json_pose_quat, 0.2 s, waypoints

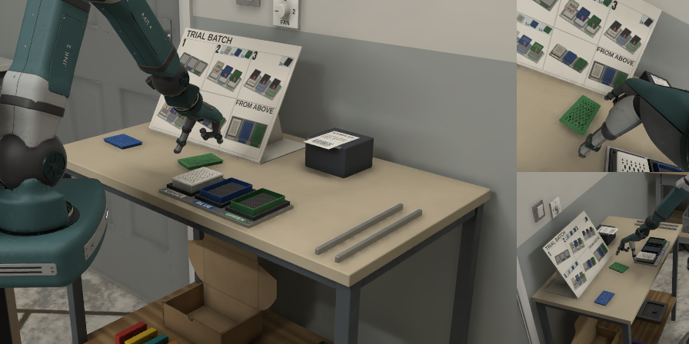R 311 461 64, -18 29 -94, 83 56 1, 70, tips 15 -11 123, 15 104 124, 6 44 75. Base. Camera 405 -1102 581, 3 94 -35, 100 -3 0
{"arm": {"position": [0.311, 0.461, 0.064], "rotation": [0.150, -0.461, -0.870, -0.086], "gripper": 0.070, "thumb": [0.015, -0.011, 0.123], "index": [0.015, 0.104, 0.124], "middle": [0.006, 0.044, 0.075]}, "base": [0.000, 0.000, 0.000]}

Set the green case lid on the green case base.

{"arm": {"position": [0.310, 0.493, 0.062], "rotation": [0.185, -0.481, -0.851, -0.103], "gripper": 0.071, "thumb": [0.015, -0.012, 0.124], "index": [0.015, 0.106, 0.124]}}
